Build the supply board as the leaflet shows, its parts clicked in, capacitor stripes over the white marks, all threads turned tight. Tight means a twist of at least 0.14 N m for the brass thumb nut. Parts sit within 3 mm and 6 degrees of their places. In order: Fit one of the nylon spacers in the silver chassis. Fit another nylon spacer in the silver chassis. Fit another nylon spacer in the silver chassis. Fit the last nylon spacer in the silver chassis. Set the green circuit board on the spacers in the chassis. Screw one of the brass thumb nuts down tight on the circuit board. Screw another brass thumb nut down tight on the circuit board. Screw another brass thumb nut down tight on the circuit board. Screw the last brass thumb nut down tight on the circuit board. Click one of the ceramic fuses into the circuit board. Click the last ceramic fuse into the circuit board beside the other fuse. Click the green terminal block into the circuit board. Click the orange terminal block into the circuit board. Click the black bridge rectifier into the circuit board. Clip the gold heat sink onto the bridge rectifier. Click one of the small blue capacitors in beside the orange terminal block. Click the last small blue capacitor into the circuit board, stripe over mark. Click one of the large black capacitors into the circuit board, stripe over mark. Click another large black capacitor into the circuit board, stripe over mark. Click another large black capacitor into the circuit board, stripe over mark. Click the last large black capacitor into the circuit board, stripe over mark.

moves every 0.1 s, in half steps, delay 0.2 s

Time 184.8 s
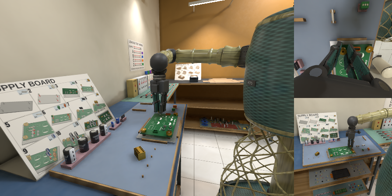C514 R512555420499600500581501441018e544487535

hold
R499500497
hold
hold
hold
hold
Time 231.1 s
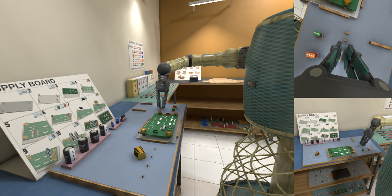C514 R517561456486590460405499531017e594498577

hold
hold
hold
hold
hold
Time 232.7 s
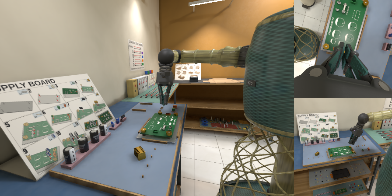C514 R517546412489594468405500532005e553486546

R501510377505500498500e420490380
R500516387505500498500e433496384
R500522402504500500500e447504397
R501530432502500501500e466512431
R500530458500500500500e479516455
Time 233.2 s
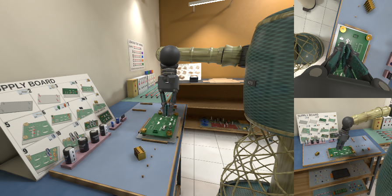C514 R517549379492596474405500532005e532484514

R500522482
R500512496
hold
hold
hold
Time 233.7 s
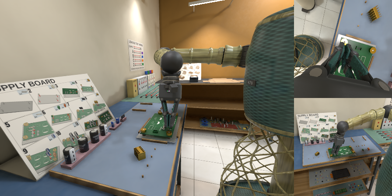C514 R517554374492596474405500532005e529487508

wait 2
R500504500
R500508500502500501500
R500510500
R500508500
hold
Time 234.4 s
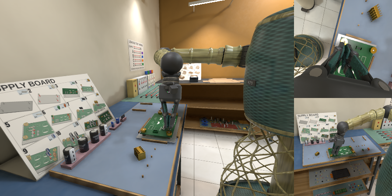C514 R517555374491596475405500531005e529487508

R499504497
R500502496
R498502495
R499502497490500502500
R500502500482500505500
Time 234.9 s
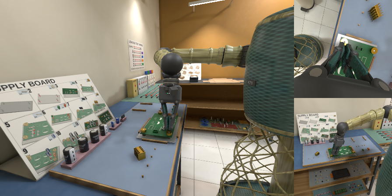C514 R517556373491596475405500532005e529487507

R501502503479500508500e517534543
R502504501480500506500
R502506501488500503500
R500508500
R500508500
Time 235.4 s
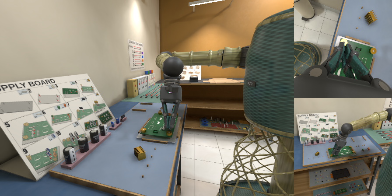C514 R517556374487590460405500531005e533494517

R502508501
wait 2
R502504501
R502502501
hold
R502500501
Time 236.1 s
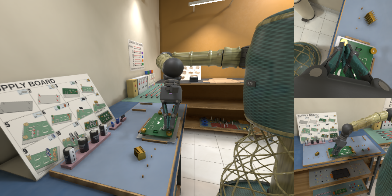C514 R517557374487590459405500531005e533494517

hold
hold
R502500501500500500510
R502500501500500500507
hold
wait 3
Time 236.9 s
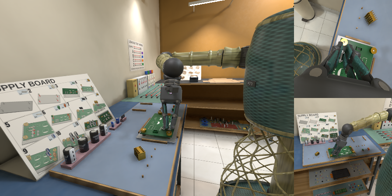C514 R517557374487590459405500531013e533494517

R501482503502496501500
R503464512501490503515e508482515
R511460543503472508500e524486547
R520468578507452512500e542482575
R523476602511436514500e553484585
R527486610513428515500e560492588
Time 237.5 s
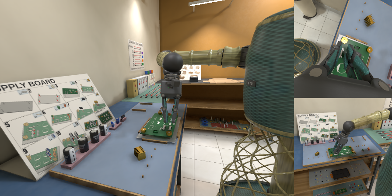C514 R519550381489591459401495516028e538489527

R527492615517422515500e560486579
R529498616524420516500e554486568
R528504617526418515500e550490557
R529510622531418515500e550484553
R528518619532424511500e547486546
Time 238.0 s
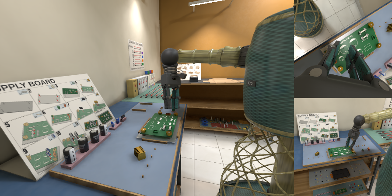C514 R526547412500596471417483447028e554487548

R525522607531434508500e538494536
R519528582526450506500
R512534554520466505500
R507528528512482503500
R502516510506492501500
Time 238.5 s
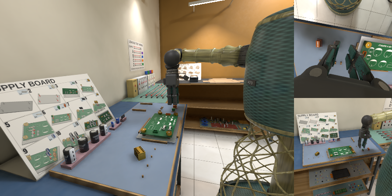C514 R533553439501600496463496407028e564485557

R499506502
R500502500
hold
hold
hold
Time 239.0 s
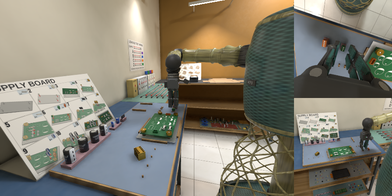C514 R533556442500600500469500405028e564485557

R501510498
R501518498
R501522498
R500518500e498516499
R500512500
hold
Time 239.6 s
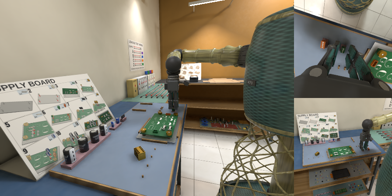C514 R533560442500600500469500405028e564488557

hold
R501500498500500500472
hold
hold
hold
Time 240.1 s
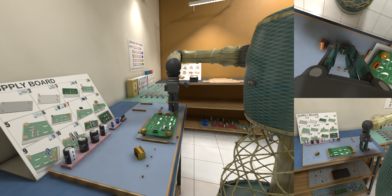C514 R533561442500600500469500405014e564488557

hold
hold
R499480497
R496460489
R485448462e472472471
R472444434e447472444
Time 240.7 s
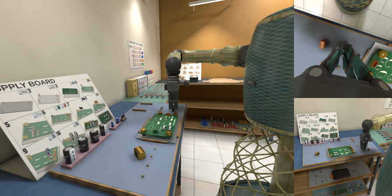C514 R533558441500600500469500405011e564487557

R461452410e429468420
R456464397e423474406
R453474389e424482400
R452484387499502502500e429490398
R451492388e435496394
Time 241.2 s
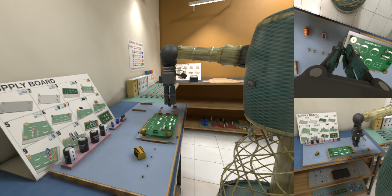C514 R522545417501600500469501405011e545478534

R451496388e443496396
R451504388e449500396
R452512391e455506394
R458518402e464514408
R465524419e472516418
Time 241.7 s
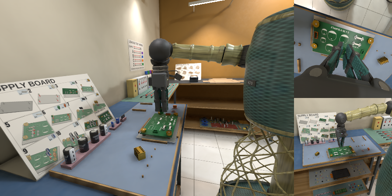C514 R509545386501600501468501405011e529478504

R476528444e483516448
R485530466e490518471
R492522485
R497512496
hold
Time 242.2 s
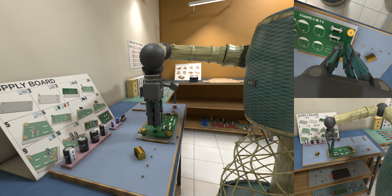C514 R503552372500600500468500405011e524482490

hold
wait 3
R502502501
R502506501
R502506501
R500506500500498500500
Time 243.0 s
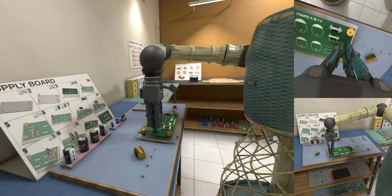C514 R503553372500600500468500405011e524482490

R501508498
R501508498
hold
hold
R501500503
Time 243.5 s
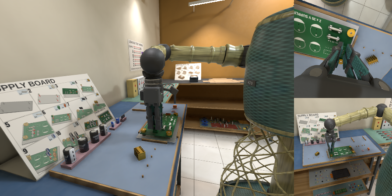C514 R503555372500600500469500405011e524483490

R500498504
R498498504
R496498503
R496498500
R496498498
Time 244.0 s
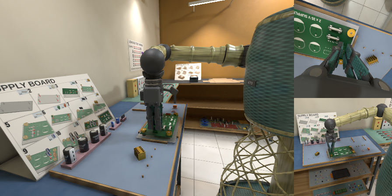C514 R503555372500600499469499405011e524483490

R499498497
R501498498
R503500499
R504500502
R502500505e501506507
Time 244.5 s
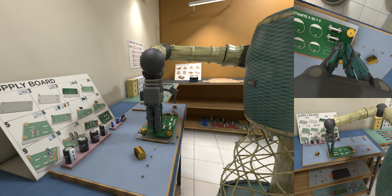C514 R503555372500600500469500405011e524483489

R500500504e501506507
R499500502e499504497
hold
R500500500
hold
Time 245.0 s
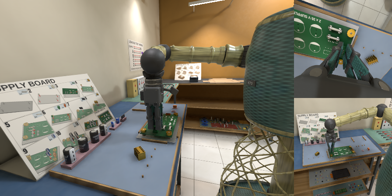C514 R503555372500600499469499405011e524484490

hold
R500504500
R500508500
R500510500
R500510500
R500512500
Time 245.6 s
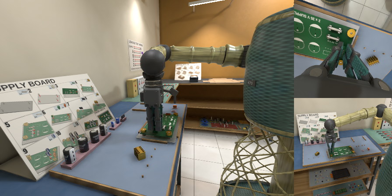C514 R503556372500600500469500405011e524484490

R500516500
hold
hold
R499508502
R499502502
